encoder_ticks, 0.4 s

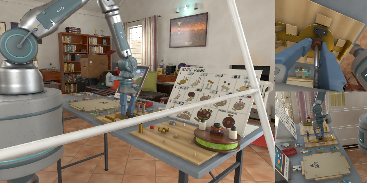R joints 5 42 118 -2 25 -98, 472 -43 838, -9 -1 -100, -99 -9 9, 28. Torso joints 226. Base. Camera -56 -884 1111, 58 80 -16, 81 -59 1
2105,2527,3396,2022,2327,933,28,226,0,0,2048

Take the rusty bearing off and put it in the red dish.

2105,2443,3406,2027,2400,928,19,226,0,0,2048
